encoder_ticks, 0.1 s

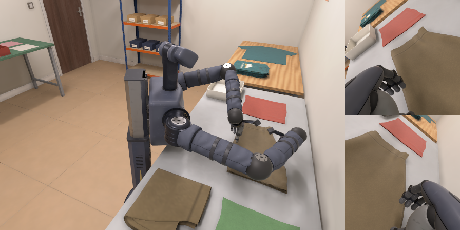R joints 87 41 -90 80 108 -54 -28, 614 -138 55, -5 4 -100, 48 88 1, 48, tips 15 15 125, 21 78 126, 4 78 125, -13 78 122, -27 80 109. L joints 108 -4 -107 102 89 -104 162, 433 -26 73, 7 -2 -100, -50 -87 -2, 47, tips 15 -15 124, 21 -78 125, 4 -78 125, -13 -78 122, -27 -80 110. Torso joints 576. Base. Camera -15 -942 819, 7 84 -54, 100 -7 2
3038,2509,1021,2954,3277,1429,1727,48,15,15,125,21,78,126,4,78,125,-13,78,122,-27,80,109,3276,2007,826,3203,3062,865,3891,47,15,-15,124,21,-78,125,4,-78,125,-13,-78,122,-27,-80,110,576,0,0,2048

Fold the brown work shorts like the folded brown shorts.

3027,2508,1023,2946,3283,1433,1716,48,15,15,125,21,78,126,4,78,125,-13,79,122,-27,80,109,3216,1988,837,3177,3019,837,3907,48,15,-15,124,21,-78,125,4,-77,125,-13,-79,122,-27,-80,109,575,0,0,2048
